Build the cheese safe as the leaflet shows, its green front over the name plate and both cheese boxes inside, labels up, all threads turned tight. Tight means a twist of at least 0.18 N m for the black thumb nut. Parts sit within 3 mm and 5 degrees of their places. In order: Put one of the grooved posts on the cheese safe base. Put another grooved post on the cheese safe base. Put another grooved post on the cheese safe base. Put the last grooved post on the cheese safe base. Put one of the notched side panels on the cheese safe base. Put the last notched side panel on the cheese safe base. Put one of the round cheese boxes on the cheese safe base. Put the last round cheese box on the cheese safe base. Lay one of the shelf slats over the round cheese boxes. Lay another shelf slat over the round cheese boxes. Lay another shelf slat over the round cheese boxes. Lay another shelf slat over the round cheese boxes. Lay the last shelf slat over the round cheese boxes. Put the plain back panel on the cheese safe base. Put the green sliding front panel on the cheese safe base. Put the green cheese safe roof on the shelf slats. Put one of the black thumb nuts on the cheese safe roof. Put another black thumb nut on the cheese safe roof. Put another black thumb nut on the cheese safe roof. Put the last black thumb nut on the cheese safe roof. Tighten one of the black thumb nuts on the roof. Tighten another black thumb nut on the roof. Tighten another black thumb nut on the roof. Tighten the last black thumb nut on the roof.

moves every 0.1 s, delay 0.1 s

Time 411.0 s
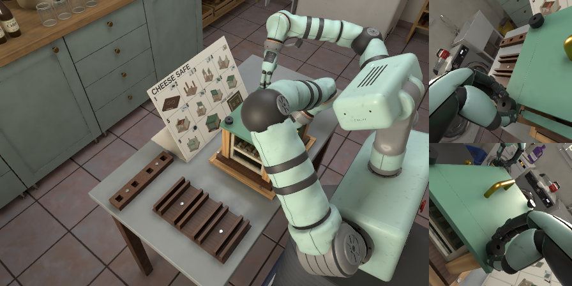C549 R547670476500600501451501413020t510524604i521556605m506557605e626632480 L545670404500600500596500527020t516477604i520443605m505444605e524596359

Lt497486496
Li499508498m500505498
Rt507515496
hold
hold
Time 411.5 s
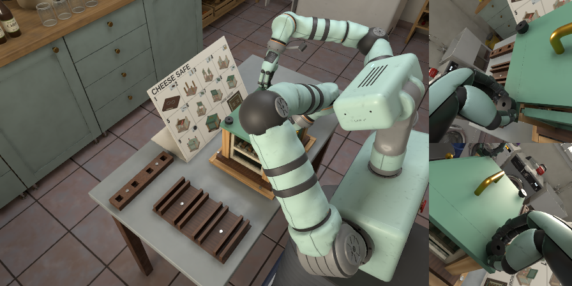C549 R547670476500600500438500421019t509524604i520556605m505556605e629632480 L545670404500600500599500513020t516476604i520443605m505445605e523595358

Lt496487496
hold
Rt508515496
hold
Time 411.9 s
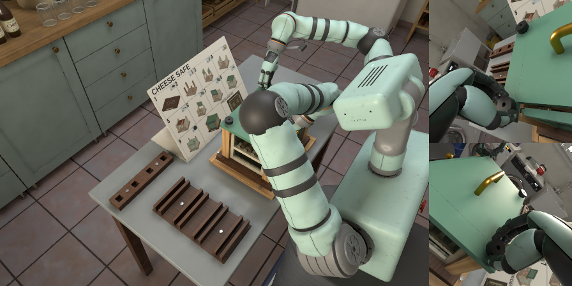C549 R547670476500600500438500421020t510524604i520556605m505556605e629632480 L545670404500600500599500513020t515476604i520443605m504445605e523595358

hold
R500497498501502500500t508518494i498492498m500492498 L500498499500502500500t496483495i499509498m501506498
R501497498501507500500t509527489i498487496m500488495 L500498499500507500500t497475490i499514496m500511496
R501497498501525500500t509528488 L500499499500525500500t498474489
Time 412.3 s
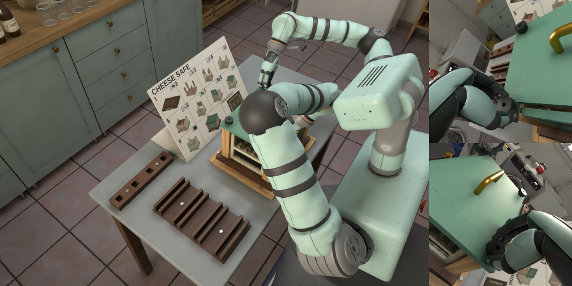C549 R547670476500600501437500423019t511524604i520556605m505556605e629632480 L545670404500600500599500510019t514476604i520443605m505445605e523595358

R501497498500540501500t509528488i498485496m499487495e528493495 L500499499501539500500t498472488i498515495m500512495
R501497498499529501500i497485495 L500498498501529500500
Rt510528488 L500498499500511500500m501512495
hold
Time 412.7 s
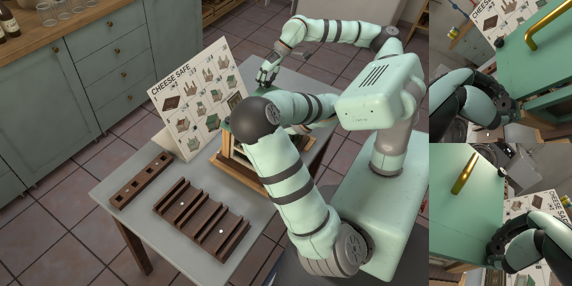C549 R547670476500600500412500452018t509525604i520555605m505556605e638630479 L545670404500600500596500472018t515475604i520443605m504445605e518594352

R500497499501501501500
hold
R500497499500501500500
hold
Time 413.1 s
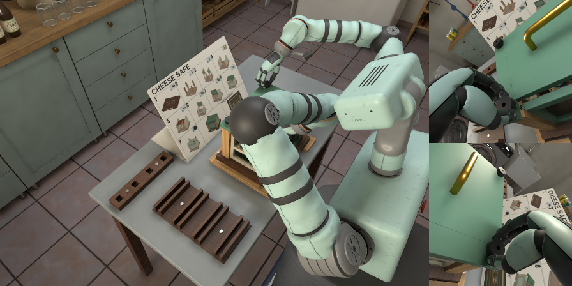C549 R547670476499600501412500453018t509525604i520555605m505556605e639630479 L545670404500600500596500471018t515475604i520443605m504446605e518594352

Rt510522492i499490496m500490496 Lt498479493i499512497m500509497
R500497499500502500500t503508498i499496499m500497499 L500498500500502500500t498493498i500504499m500503499
R501497499500503499500t500499500i500501500m500501500 L500498500501503500500t500501500i500499500m500499500
R501497499500504499500t500499500i499501500m500501500 L500498499501503500500m501498500
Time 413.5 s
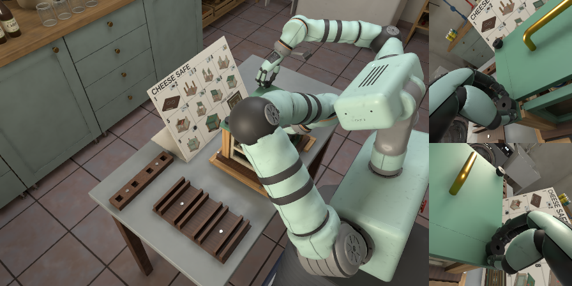C549 R547670476500600500411500455020t509524604i520556605m505556605e638630479 L545670404500600500595500469019t516477604i520443605m503446605e518594352

R500497499500500500500t501498500i499502500m500501500 L501498499500500500500t499501500i499498500m501498500
R500498499500483500500t501498500i500502500m500502500 L501499500500483500500t499501500i500497500m500498500
R501499499500465500500t501493500i500505500m500505500 L500499500500464500500t499506500i500494500m500495500
R500499500500456500500t502494500i500505500m500505500 L500499500500456500500t498507500i500495500m501494500e514509522
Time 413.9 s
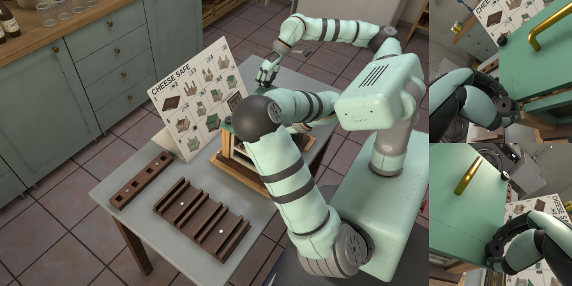C549 R547670476500600500419500441025t509521604i520559605m505559606e637630479 L545670404500600500599500485025t515479605i520440605m504442605e519594353

R499499499500454500500t503495500 L500499499500455500500t498506500i500498500
R499498498500454500500t503498500i500501500 L500499498500455500500t498502500i500501500m501498500
R499497497500458500500 L500498498500458500500
R500497496500474499500 L501498498500474500500t499499500
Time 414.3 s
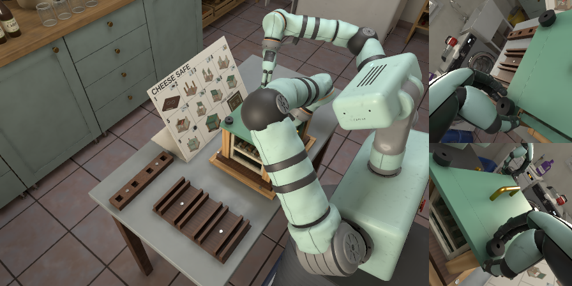C549 R547670476499600499475499403035t512516604i520563605m505563606e621632480 L545670405500600500586500552035t513485605i520437605m505437605e524598361

R500498497501491499500m500499500
L501499498
L501499498
L500499498500500500500
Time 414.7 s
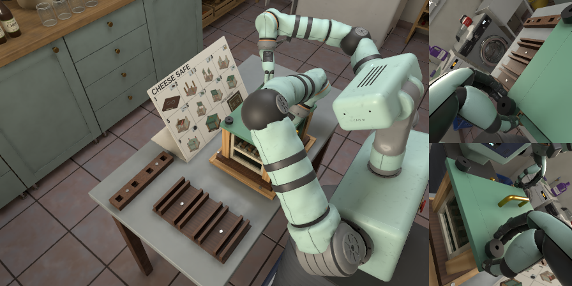C549 R546670476500600500490500400035t512516604i520563605m505562605e615631479 L545670404500600500577500564034t513484605i520438605m505437605e525600364

hold
Rt500505500i500494500m500495500 Lt500494500i500505500m500506500
R501499498500501500500t500511500i500489500 L500499498500501500500t500489500i500510500m500511500
Ri500492500m500494500 L500499498501502500500t500496499i500502499m500502499
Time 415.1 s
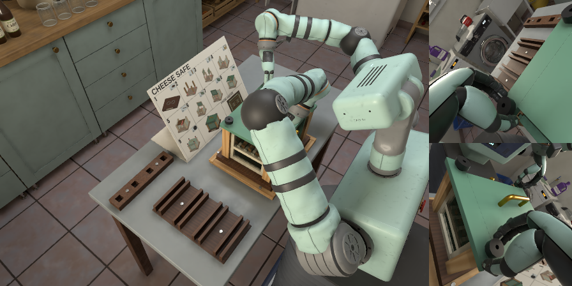C549 R546670476500600500490500401030t512518604i520560605m505560606e615631479 L545670404500600500577500564028t513481605i520440605m505440605e525600363

R501499498500502500500t500503501i500499500m500494500 L500499498501503500500t500499500i500501500m500501500
R500499499500503500500t500498500m500497500 L501499499500503500500t500495499i500503499m500503499
R500500499500503500500t501505499i500494499m500498499 L501499499500503501500t501489497i500507499m500506498
R501500499501508500500t502512497i499491498m500496498 L500499499500508501500t501484495i499509498m500508497
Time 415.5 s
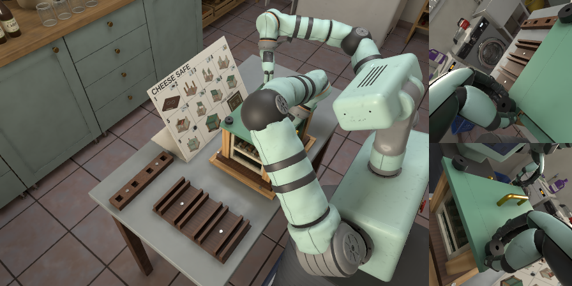C549 R546670476500600500487500401023t512521605i520557606m505556606e616632479 L545670404500600500579500561023t513478605i520442605m505443605e525599363

R501499499501517500500t502515496i499490498m500493497 L500499499500517500500
R501499499500523500500t502515495i498491497m500493497e519500502 L500499499500523500500t501486496m500507498
R501499499500526500500 L500498499500525500500
R500498499500521501500t506514496m500492497 L500498499500520500500t498486496
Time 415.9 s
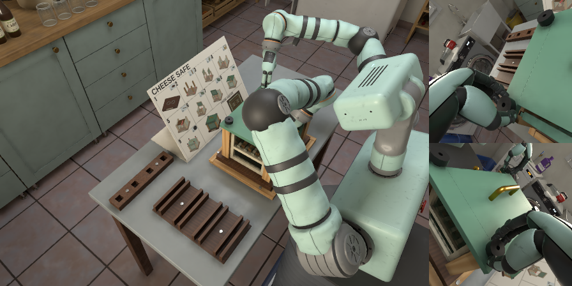C549 R547670476501600500461501408020t508523604i520555605m505556605e621632480 L545670404499600500593500538020t516476604i520444605m505444605e525597361

Rt508514496 L500499499500510500500
Lt495489497
R499498500500501500500 Lt494488496
hold
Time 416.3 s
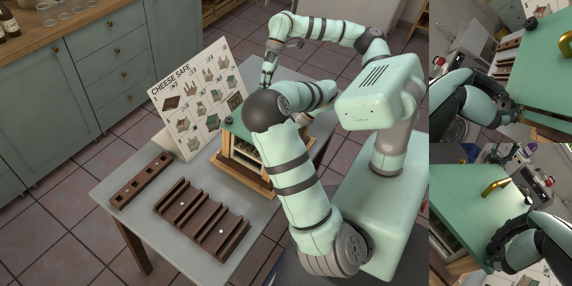C549 R547670476500600500449500414020t510523604i520554605m506557605e626632480 L545670404499600500597501525019t517476604i520444605m505444605e524596359

hold
R499498500500502500500t507522493i498489497m499488495 L501499498500502499500t495480493i499511497m500511496
R499498500501506500500t508527489i498486495m499485493 L501499498500506499500t496475490i498514496m500513495
R499498500501520500500 L501499498500519500500t496474489i498515495m500514494
R499498500501535501500i497486495 L501499498500534500500t495474489m500514494
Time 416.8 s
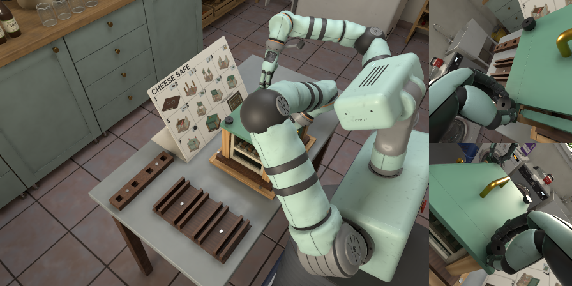C549 R547670476500600500446500416019t511524604i521554605m506557605e627632480 L545670404500600500598500521018t517475604i520445605m505445605e523596359

R499498500500542501500m498484493 L500499498500542500500
R499498500500540501500t509526489 L500499498500540500500
R499498501500526501500 L500499499500525499500t490476489i499516494
Rt514526489i496490496 L501499499500510499500
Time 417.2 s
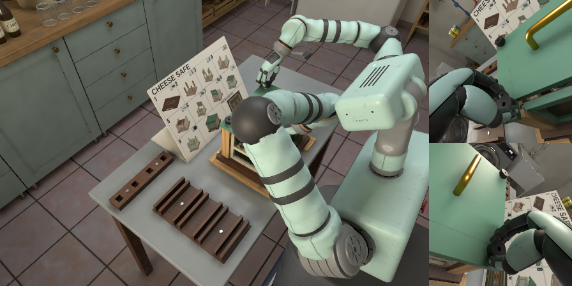C549 R547670475500600500410500456017t507524604i522551605m507557605e638631479 L545670403500600500595500467015t522473604i519443605m504446604e517594351

Lt485476489i499517494m501511495
Rt516524490i497492497m497485494
Rt511519494i498493498m498488496 Lt490481492i498513496m500509496
Rt503507499i499497499m499496499 Lt495494498i499504499m500503499
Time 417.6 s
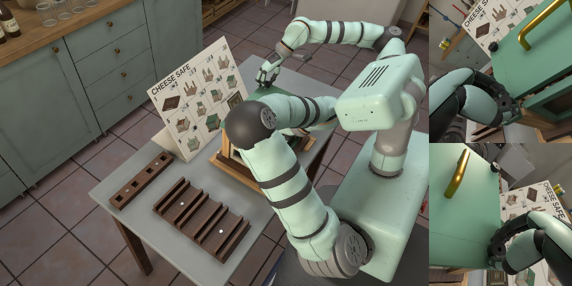C549 R547670475500600500407500463018t508524604i521552605m507557605e640630478 L545670403500600500592500460015t522473603i521444605m504447604e516594350

Rt498500500i500500499m501500500 L501498500t500501500i500499500m499500500
R499498502t498499500i500501500m501501500 Li500499500m500499500
Rt499499500i500501500m501502500 Lt499502500i500499500m500498500
Rt500498499i499502500m500502499 Lt499502500i500498500m501498500
